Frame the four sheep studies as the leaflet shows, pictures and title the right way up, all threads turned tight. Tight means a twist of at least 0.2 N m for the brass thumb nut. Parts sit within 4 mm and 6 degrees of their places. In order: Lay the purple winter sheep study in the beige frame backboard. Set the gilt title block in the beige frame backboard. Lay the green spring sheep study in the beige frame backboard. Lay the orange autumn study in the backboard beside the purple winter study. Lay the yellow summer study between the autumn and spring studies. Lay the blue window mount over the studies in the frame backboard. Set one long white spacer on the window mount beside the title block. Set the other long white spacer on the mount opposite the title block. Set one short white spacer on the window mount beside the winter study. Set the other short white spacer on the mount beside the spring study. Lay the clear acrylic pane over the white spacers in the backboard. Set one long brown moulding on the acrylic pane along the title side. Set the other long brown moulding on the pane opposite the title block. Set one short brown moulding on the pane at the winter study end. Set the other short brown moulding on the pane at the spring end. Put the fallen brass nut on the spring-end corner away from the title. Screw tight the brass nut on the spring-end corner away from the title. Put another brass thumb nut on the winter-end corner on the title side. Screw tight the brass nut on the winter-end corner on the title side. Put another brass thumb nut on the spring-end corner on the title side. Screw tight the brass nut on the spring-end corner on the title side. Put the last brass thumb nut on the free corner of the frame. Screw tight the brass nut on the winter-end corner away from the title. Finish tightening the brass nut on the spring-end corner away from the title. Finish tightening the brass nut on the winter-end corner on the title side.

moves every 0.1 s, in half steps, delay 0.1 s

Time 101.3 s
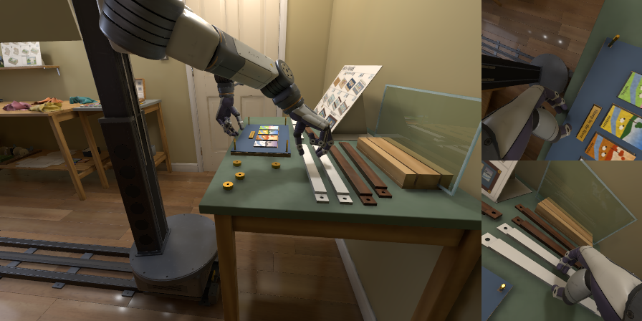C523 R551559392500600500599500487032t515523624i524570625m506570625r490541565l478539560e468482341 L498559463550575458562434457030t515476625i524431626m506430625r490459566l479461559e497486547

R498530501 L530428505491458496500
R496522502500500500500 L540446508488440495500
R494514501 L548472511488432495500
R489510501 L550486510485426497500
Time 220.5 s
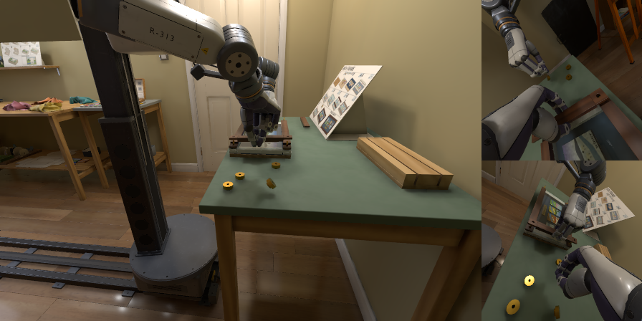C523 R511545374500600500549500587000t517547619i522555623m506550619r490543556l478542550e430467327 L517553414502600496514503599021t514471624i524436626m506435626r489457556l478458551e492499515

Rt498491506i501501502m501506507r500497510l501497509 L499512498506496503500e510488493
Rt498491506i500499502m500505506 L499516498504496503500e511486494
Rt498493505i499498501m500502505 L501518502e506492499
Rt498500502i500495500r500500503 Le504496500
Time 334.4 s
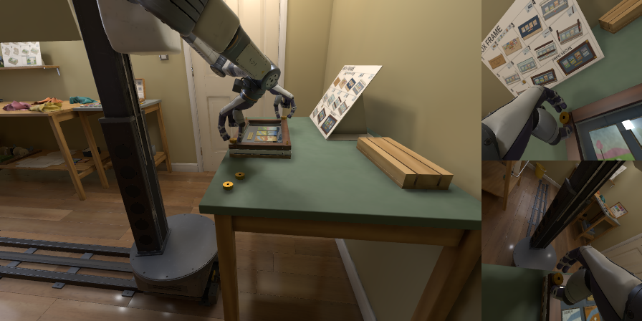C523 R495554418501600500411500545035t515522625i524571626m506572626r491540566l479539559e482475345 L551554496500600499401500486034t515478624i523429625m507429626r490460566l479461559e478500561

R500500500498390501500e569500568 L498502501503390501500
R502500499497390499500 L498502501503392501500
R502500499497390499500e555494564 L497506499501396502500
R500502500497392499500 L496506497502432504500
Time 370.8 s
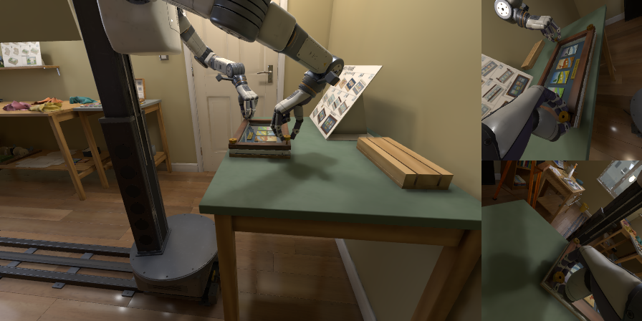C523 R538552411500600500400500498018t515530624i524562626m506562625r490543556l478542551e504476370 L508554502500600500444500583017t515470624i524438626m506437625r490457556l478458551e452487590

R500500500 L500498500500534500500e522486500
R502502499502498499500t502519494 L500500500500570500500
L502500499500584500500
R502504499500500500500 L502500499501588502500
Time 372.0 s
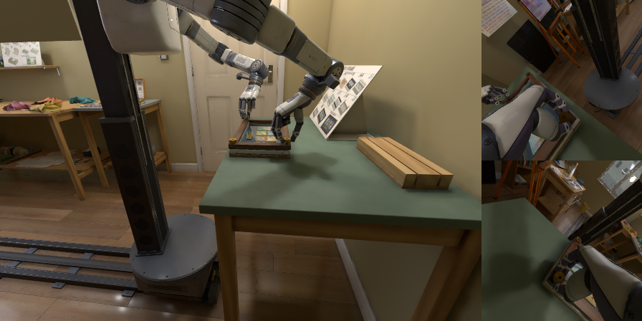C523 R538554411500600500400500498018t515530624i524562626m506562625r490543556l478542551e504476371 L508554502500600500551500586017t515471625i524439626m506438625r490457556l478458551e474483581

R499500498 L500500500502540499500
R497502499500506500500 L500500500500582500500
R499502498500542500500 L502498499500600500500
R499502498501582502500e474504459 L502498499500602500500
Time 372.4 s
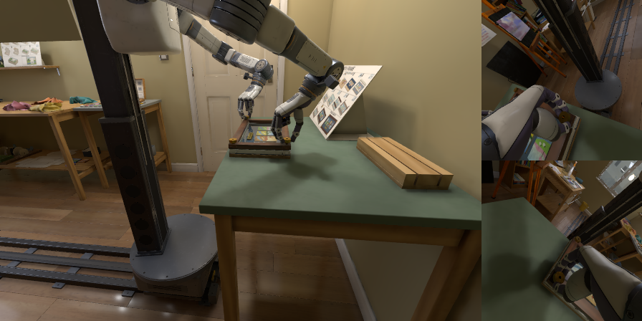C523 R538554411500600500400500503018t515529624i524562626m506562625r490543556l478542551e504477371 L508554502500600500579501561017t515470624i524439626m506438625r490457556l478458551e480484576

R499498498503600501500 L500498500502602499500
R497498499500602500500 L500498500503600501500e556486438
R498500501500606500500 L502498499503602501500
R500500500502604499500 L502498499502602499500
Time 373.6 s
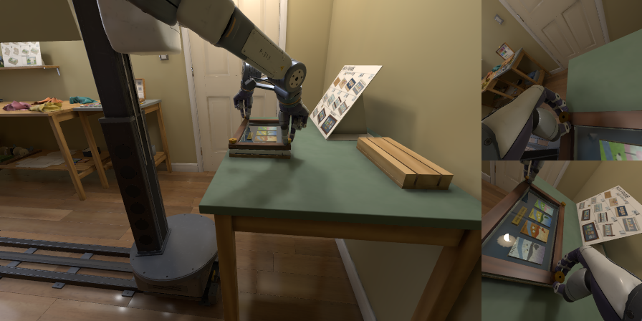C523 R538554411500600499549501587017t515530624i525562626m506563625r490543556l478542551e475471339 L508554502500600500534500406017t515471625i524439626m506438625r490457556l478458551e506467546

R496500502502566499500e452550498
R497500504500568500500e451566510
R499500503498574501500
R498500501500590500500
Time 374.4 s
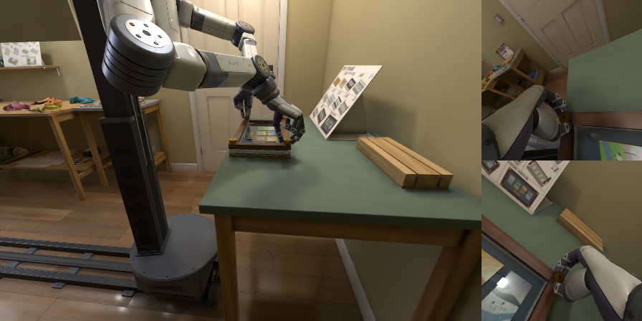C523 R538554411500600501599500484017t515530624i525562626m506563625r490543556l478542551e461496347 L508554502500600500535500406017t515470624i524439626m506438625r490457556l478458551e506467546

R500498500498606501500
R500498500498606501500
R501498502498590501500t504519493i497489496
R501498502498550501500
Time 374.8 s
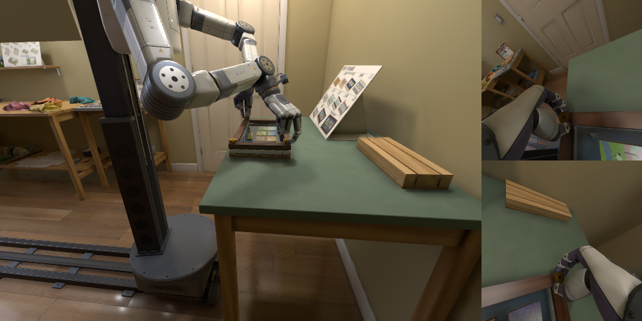C523 R538554411500600501561501420017t515530624i525562626m506563625r490543556l478542551e464512368 L508554502500600500535500406017t515471625i524439626m506438625r490457556l478458551e506467546

R500498500498516501500
hold
hold
R500498500500494500500t501512497i499493498m500495498 L500498500500494500500t501488497i498508497m500505498
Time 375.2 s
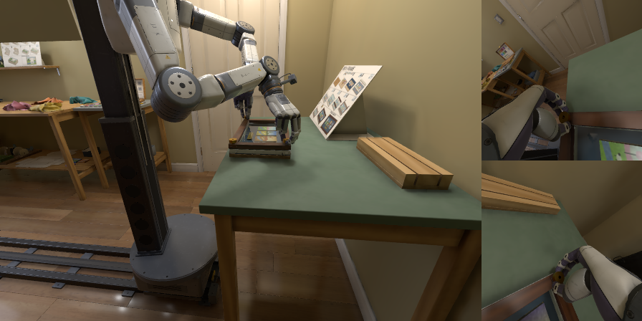C523 R538554411500600501549501413018t517530624i524562626m506562625r490543556l478542551e466515375 L508554502500600500535500406017t515471624i524439626m506438625r490457556l478458551e506467546

R500498500500482500500t500502500i500499500m500499500 L499498498500482500500t500498500i500501500m500501500
R500496500500448500500t500498500i500502500m500502500e490472442 L497496499500448500500t500502500i500498500m500498500
R500496500500414500500t500497500i500504500m500504500 L497494499500414500500t501504500i500496500m500496500
R500496500502396499500t499493500i500509500m500508500r500499501l500499501 L499496498500398500500t501507499i500491499m500493499r500501501l500501501e479516538
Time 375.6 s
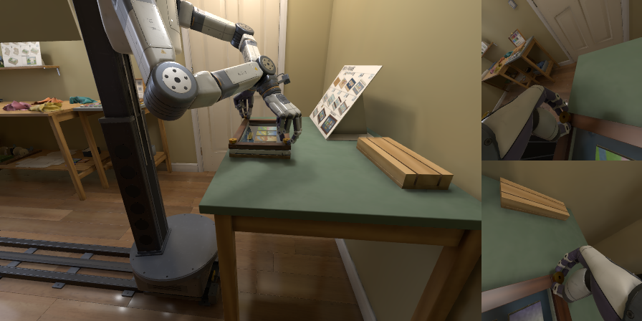C523 R538554411500600500571500429021t517528624i524564626m506564625r490543556l478542551e465513369 L508554502500600500559500419021t514473625i524437626m506436626r490457556l478458551e505468548

R498498501502392499500t498493500i500508500m500508500r500498504l500500503 L500500500499394498500t501508499i499490499m500492499r500501502l500500503
R498500501502392499500t498496500i499505500m500505500l500499504 L501500502499394498500t500504500i500494500m500495500r500502506l500501503
R498500501502394499500t499499500r500499507l501498506e499412420 L499502503500396500500t500501500r500501504l501502506e461512560
R499500498502400499500i500499500l501498503 L501502502498402501500t500498500i500501500r500503504
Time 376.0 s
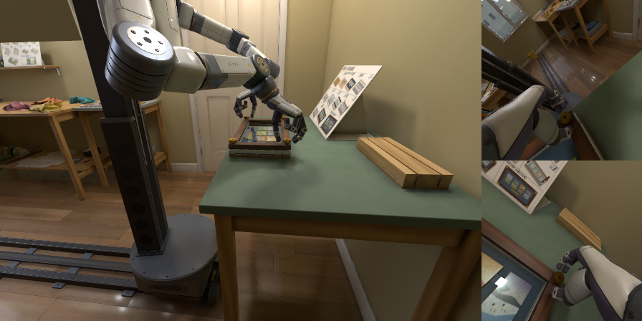C523 R538554411500600500600500501035t515521624i524572626m506571625r490541560l478541554e461498349 L508553502500600501599500484037t515480624i524427625m506429625r490459560l478459554e500472557

R499500498503408501500t500501500r500500504 L500500500497410499500r500502503l500500503
R501500497503416501500r500500502l500500502e532430470 L498500501499418498500r500501503l500500502
R502498499502430499500r500500502e542432481 L498500501500430500500e462498549
R503498496502436499500e547436491 L500500500498438501500
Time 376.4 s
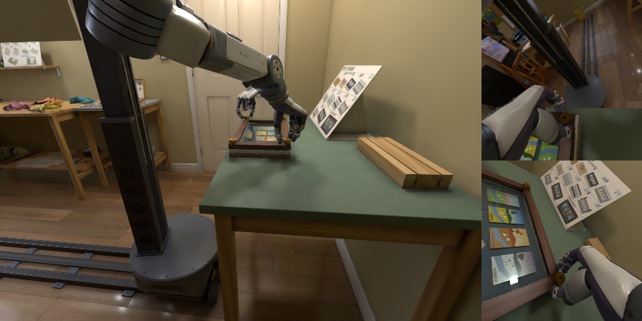C523 R538554411500600500579501562034t515522624i524571626m506571625r490540565l478540558e465482339 L508554502500600501588500547034t515478624i524428625m506428626r490461564l478460558e491474570

R503500496500440500500 L500500500497440499500r500499501l501500501
R503500496500440500500l501499501 L498500501499440498500r500499501
R500500500501438502500 L498500501499440498500r500499501
R502498499501436502500 L500500500499438498500r500500501
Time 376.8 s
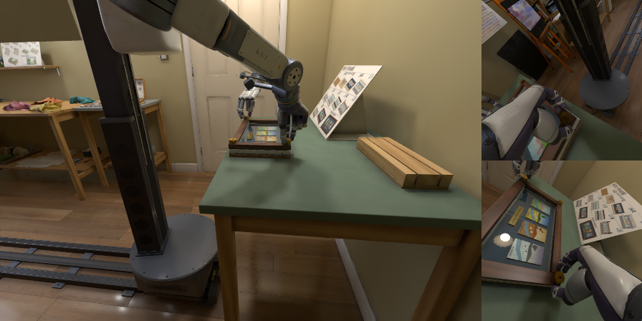C523 R538554411500600499544501590034t515522624i524571626m506571625r490541566l479539559e473473338 L508554502499600500558500581034t515478624i524428625m506429626r490460565l479461560e483474579

R501500502503428501500 L500500500500430500500r500500501e459486539
R501500502502418499500 L500502500500422500500
R501500502500414500500e552512543 L501500502500416500500
R501498502500416500500 L498500501500418500500e445512528
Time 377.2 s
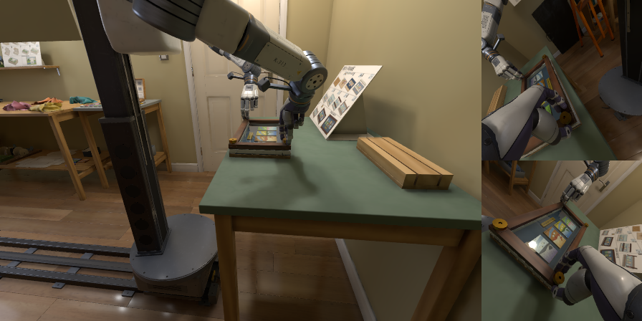C523 R538554411500600501490500599034t515522624i524571626m506571625r490540566l479539560e480477344 L508554502499600501508499600034t515478624i524428625m506429626r490460566l479461560e474472587

R500498500500420500500 L497500499499422498500e430542521
R499500498498420501500 L497500499499422498500e422560511
R502502499497420499500 L498500501502420499500
R502502499497420499500 L501502502502418499500
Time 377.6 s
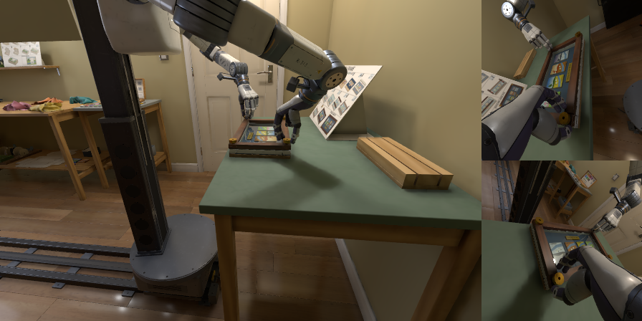C523 R538553411500600501435499576034t515522624i524571626m506571625r490540566l479539560e491478354 L508554502499600500451500587034t515478624i524428625m506429626r490460566l479461560e461478592

R500502500498410501500e552490561 L502502499501410497500
R500502500497398499500 L502500499501400497500
R502500499499394498500e546484558 L503500501502394499500
R501500497497394499500 L501500502502392499500
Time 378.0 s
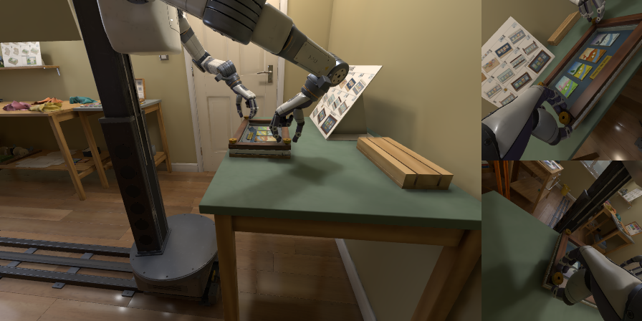C523 R538554411500600501401500517034t515522624i524571626m506571625r490540566l479539560e501477366 L508554502499600499407500537034t515478624i524428625m506429626r490460566l479461560e449492587

R503502496497392499500 L500500500502392499500
R502506499497396499500e520484530 L499502498503390501500
R500506500497432499500 L498504501503392501500
L497506499503396501500
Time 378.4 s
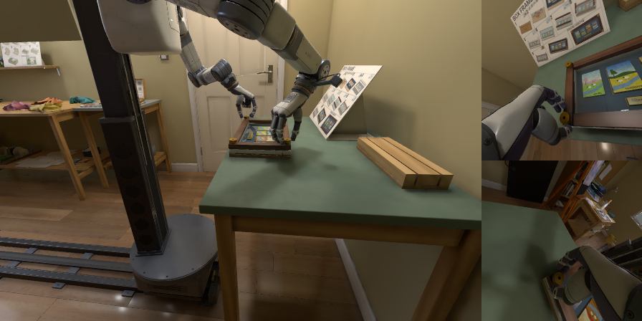C523 R538554411500600501416500446034t515522624i524571626m506571625r490540566l479539560e507474374 L508553502500600498409499459034t515478624i524428625m506429626r490460566l479461560e445512569

R501502497500496500500 L497506499504432503500e507540418
L496504497
L498502501504494503500
hold
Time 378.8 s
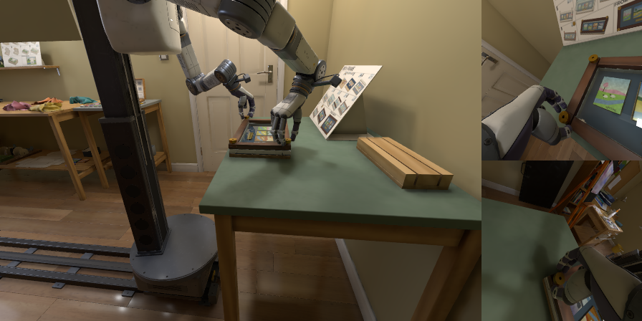C523 R538554411500600501419500441034t515522624i524571626m506571625r490540566l479539560e508473375 L508554502500600500432500427034t515478624i524428625m506429626r490460566l479461560e445521553

R499500503
hold
hold
L500502500
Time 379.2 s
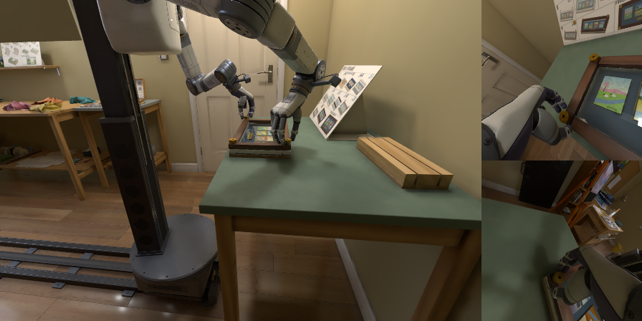C523 R538554411500600501419500442034t515522624i524571626m506571625r490540566l479539560e508473375 L508554502500600500432500427034t515478624i524428625m506429626r490460566l479461560e445521552

hold
L500502500
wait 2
Rt500505500i500494500m500495500 Lt500496500i500505500m501505500
Ri500493500
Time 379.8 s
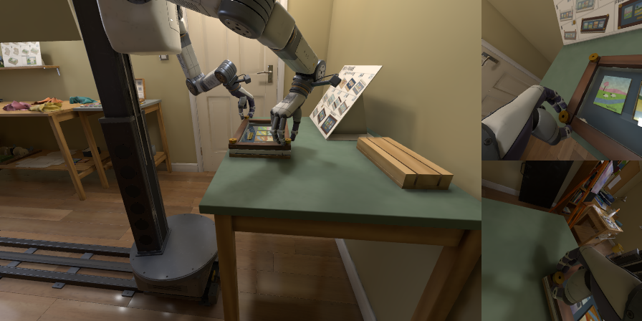C523 R538554411500600501419500442034t515522624i524571626m506571625r490540566l479539560e508473375 L508555502500600500432500427034t515478624i524428625m506429626r490460566l479461560e445521552

Rt500505500i500493500m500495500 Lt500496500i500505500m500506500
Rt500504500i500493499m500495500 Lt500497500i500505500m500506500
Rt500504500i500493500m500495500 Lt500497500i500505500m500506500
Rt500499500i499498500m500495500 Lt500497500i500505500m500501499
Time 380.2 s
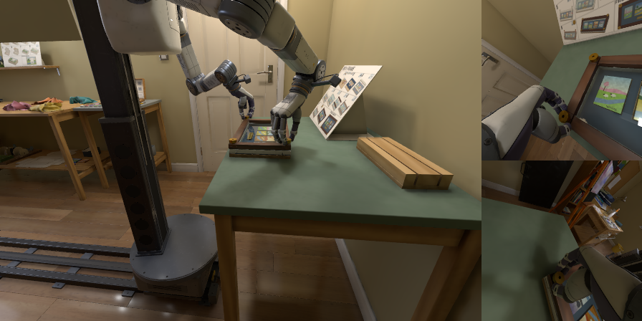C523 R538554411500600501419500442022t515527624i524563626m506565625r490540566l479539560e508473375 L508555502500600500432500427024t515473624i524434625m506435626r490460566l479461560e445521552

Rm500495500 Lt500496500i499500500
Rt500506499i499495498m500498499 Lt500497499i499503499m500504498
Rt501514497i499491497m500495497r500500498l500500498 Lt501491498i499506498m500509498r500499498l500500498
Rt501520495i498488497m500493496r500500497 Lt501488496i499509497m499511497r500500497
R500500500500504500500t501515496i498490497m500494497l501500497 L500500500500506500500t501486496i499509497l501500497
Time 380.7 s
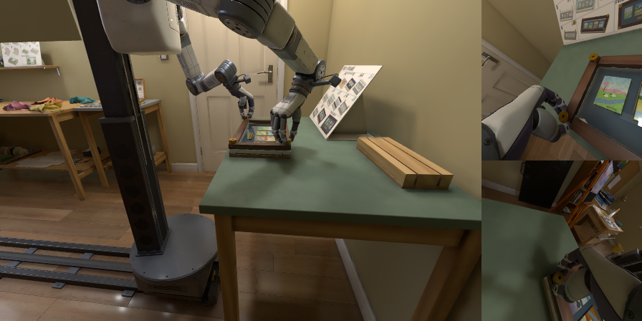C523 R538554411500600501419500442019t515528625i524562626m506562625r490540566l479539559e508473375 L508555502500600500432500427020t515471624i524436626m507436626r490460566l479461559e445521552

R500500500500540500500r500500497 L500500500500540500500t501484495i499509497m499510496r500500497
R500500500500582500500r500500497l501501497 L500500500500580500500t501483495r500500497l501499498
R501500502500604500500r500500497 L500500500498602501500t501485496r500500497l500500498e502432616
R501500502500608500500t503515496m500493498r500500497l500500498e475510461 L500500500498608501500t501483494r500500497l500500498
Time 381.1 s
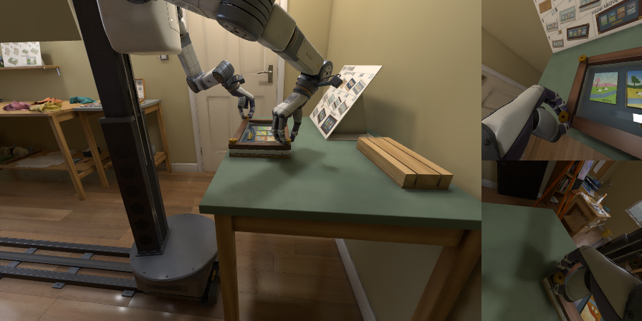C523 R538554411500600500405500468018t514529625i524561626m506562625r490540562l479539556e506475374 L508555502500600501414500449018t515471624i524437625m506438625r490460562l479460556e444517561

R500500500500606500500t503517495i498489496m499492497r500500497l500500498 L500500500498608501500t501482494i498509497l500500498
R500500500500608500500t503518494i498488496l500500498 L500500500498610501500r500499497l500499498
R500500500502608499500t503519494m499491496r500501497l500501498e446504431 L500500500498608501500l500499498e530404575
R500500500502608499500t503520493 L498500501498608501500
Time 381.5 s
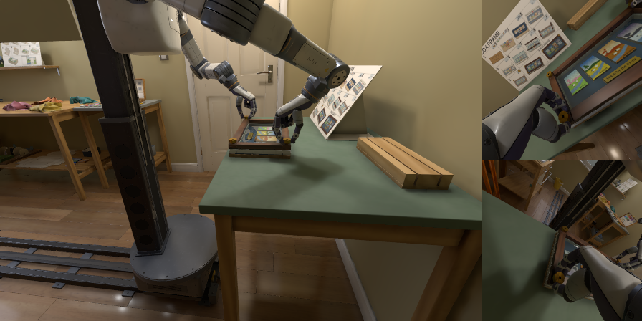C523 R538555411500600500411500546017t515529624i524561626m506561625r491540559l479540553e499478364 L508555502499600501404499526018t515470624i524438625m505438625r490460559l479460554e447499583

R500500500502596499500i497488496l500501499 L498500501496596502500r499499498l500499498
R499498498500584500500r499501499l500501499 L501500502496584502500
R499498498500580500500t503517495i497489496m500493497e451486449 L500500500498578501500
R500500500502578499500t503515496i498490497m500494498r499501499l500501499 L500500500498576501500r500498499e575434497
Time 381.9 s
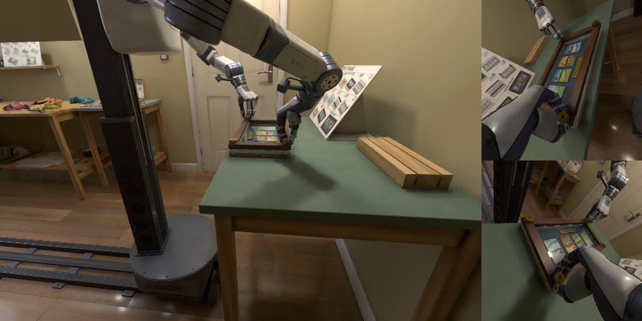C523 R538555411500600500463500593017t515529624i524561626m505561625r490541557l479541552e487478350 L508555502500600501445499583018t515470624i524438625m505438625r490459556l478459551e457482591

R499500498502576499500t503517495i498489496m500493497r500502499 L501500502498576501500e579440486
R499500498500574500500t503520494i498487496m500492497 L501500502500576500500t501485496i499507498m501508497
R499500498499570498500 L500500500500570500500t500483495i499509498m500509497
R499500498499566498500 L500500500499566503500i498510497m500510496
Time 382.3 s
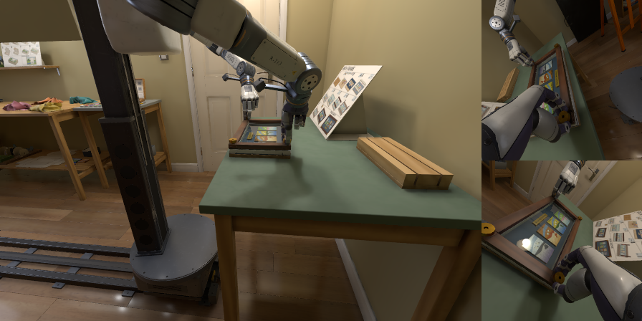C523 R538555411499600500519500598017t515529624i524561626m506561625r490543556l478542551e478474342 L508555502501600501497499600018t515470624i524437625m506438625r490457556l478458551e471471589

R497500499500562500500i497486495e472500485 L500500500499564503500e540506468
R498500501500562500500e463522490 L500500500500564500500
R498500501500564500500e458542497 L500500500500564500500
R498500501498564501500e454558506 L500500500500564500500
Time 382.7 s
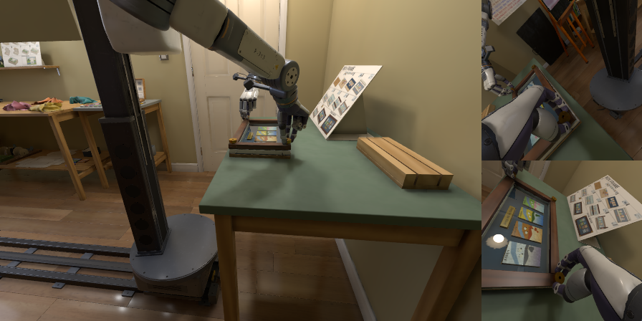C523 R538554411500600501562500579017t515529624i524561626m506562625r490543556l478542551e471474338 L508555502500600500543500590018t515471624i524438625m506438626r490457556l478458551e479472583

R499500503498572501500e447580520 L500500500500572500500
R498500501497586499500 L500500500502584499500
R497500499497598499500e465592550 L502500499503596501500
R500500500498606501500 L502500499503604501500
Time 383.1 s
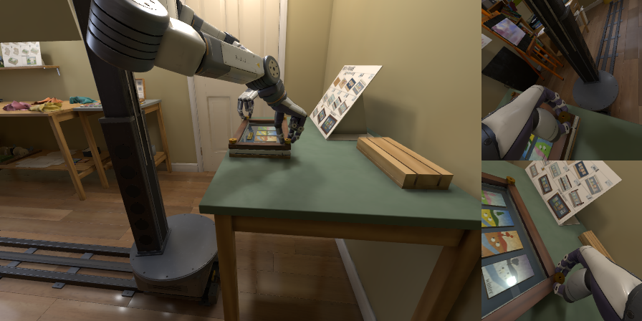C523 R538554411499600501593500536017t514529624i524561626m506562625r490543556l478542551e462489341 L508555502500600499583500555018t515471624i523438625m506438626r490457556l478458551e488474573

R500500500498608501500 L500500500500606500500e553490428
R498500501497610499500 L500500500500608500500
R498500501498610501500 L500500500502608499500t501482494i499509497m500509496
R498500501496612502500e531564617 L502500499502610499500e534482440
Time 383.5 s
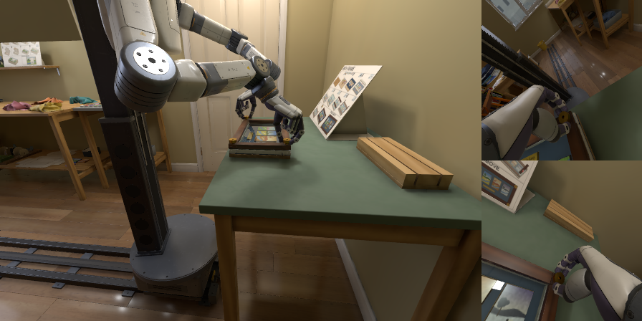C523 R539555411500600502592500460017t515529624i524560626m506561625r490543556l478542551e459507358 L508555502499600499598500481018t514471624i523438625m506438626r490457556l478458551e499472559

R499498503496594502500 L502500499502610499500
R499498503496552502500 L500500500502608499500
L499498498500590500500
L499498498500550500500
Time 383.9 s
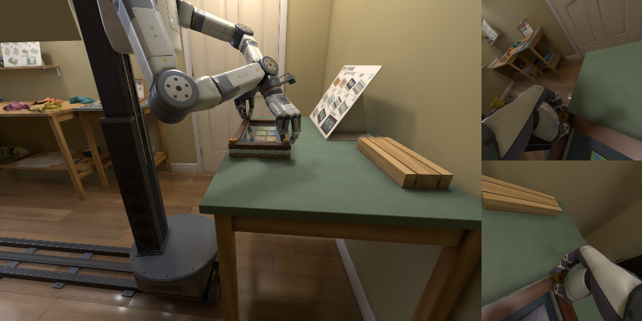C523 R538555411501600501550500414017t514529624i524560626m506561625r490543556l478542551e464517376 L508555503500600500554500416018t514471624i524438625m506437625r490457556l478458551e505468548

Rt504516495i498490496m500495497
Rt504515496m500495498
hold
hold
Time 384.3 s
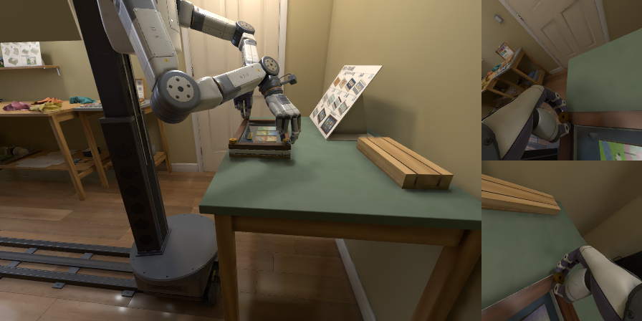C523 R538555411500600500549500413018t515529624i524561626m506562625r490543556l478542551e465517377 L508555502500600500535500406018t514471624i524438625m506437625r490457556l478458551e506467546

Lt503482494
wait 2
R498498501500494500500t502509498i499493498m500496499 L498496501500496500500t501489497i499505499m500506498e503494496
R498498501500482500500t500502500i500499500m500499500 L498496501500484500500t500498500i500501500m500501500
R500496500500448500500t500498500i500502500m500502500 L499496498500450500500t500502500i500498500m500498500
R500494500500414500500t500496500i500504500m500504500 L497494499500414500500t500504500i500496500m500496500
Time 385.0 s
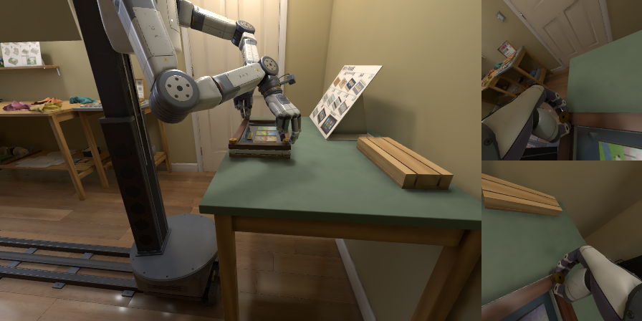C523 R538554411500600500554500416019t515528625i524562626m506562626r490543556l478542551e464516375 L508555502500600500539500408019t514471624i524438625m507437626r490457556l478458551e506467546

R498496501500396500500t500493499i500510499m500508499r500499501l500499501e476438389 L498496501500398500500t500507500i500493500m500492499r500501501l500501501
R497500499503392501500t500493499m500508499r500499502 L500500500500396500500t501507500i499492499r500501502e475516547
R499500498503392501500t500497500m501505500r500498506l500499504 L500502500500396500500t501503500i499495500r500501505l501502505
R499500498502394499500i499501500r500499504l501497505 L501500502500398500500m500499500r500501504l501501504
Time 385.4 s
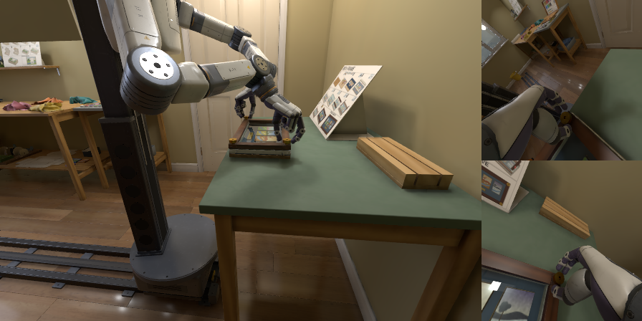C523 R538554411500600500596500471033t515522624i524570625m506570625r490542557l478541551e460505355 L508554502500600500589500455032t514477624i524431625m507430625r490458557l478459552e502471554

R500500500502398499500r500498507l501498506 L499500503499402498500r500501506l501502504e461508563
R499500498503404501500t500501500r500499505l500500503 L499500503499408498500r500501505l500501504
R501498497503412501500r500499504l500501503e536422466 L501500502499416498500r500501505l500500504
R502498495502424499500r500500502l500500502 L500500500497426499500r500500502
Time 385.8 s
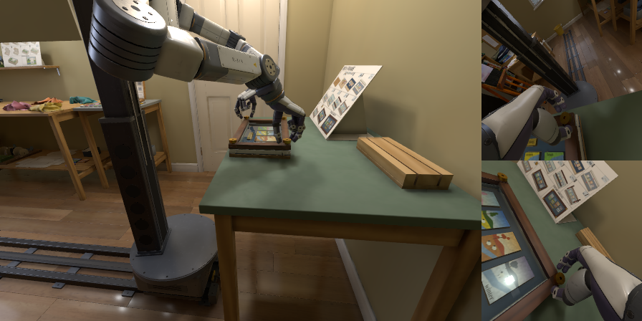C523 R538554412499600500589501545035t515522624i523571625m506572626r490540564l479539557e462488341 L508554502500600501597500526035t515478624i523428625m507428625r490459563l479461557e494473567

R503500494502430499500 L500500500497432499500r500500501
R501502497500432500500 L498502501500434500500e460498545
R502500499500430500500 L498500501500432500500r500500501
R500500500501428502500 L500500500499432498500
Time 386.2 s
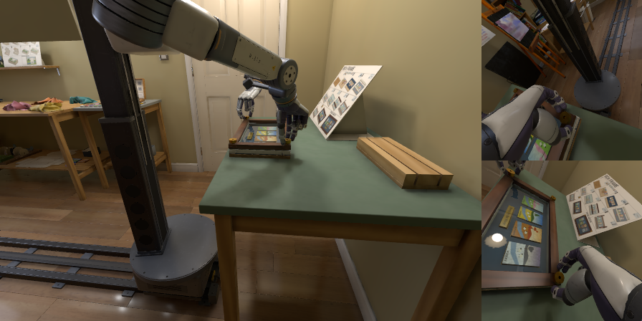C523 R538554411500600499553500585035t515522624i523571625m507572626r490540566l478539559e469479339 L508554502500600501570500571035t515478624i523428625m507428625r490460565l478461560e485473577

R502498499503420501500 L500500500499424498500
R501498502502408499500 L498502501499412498500e449486545
R501500502500406500500 L498500501499410498500
R501500502498412501500 L498500501499416498500e449500531
